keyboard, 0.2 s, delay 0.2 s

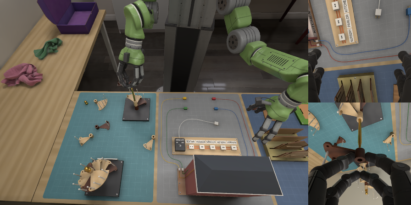R -119 498 413, -22 87 -45, 91 2 -41, 13, tips 18 -14 147, 18 16 146, -18 7 146, -18 -6 146. L 404 595 269, -18 98 -9, 22 13 97, 126, tips 18 74 147, 18 -74 147, -18 -74 147, -18 74 147. Base. Camera 734, -2 84 54, 100 3 0

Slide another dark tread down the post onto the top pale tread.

R> f9 x13
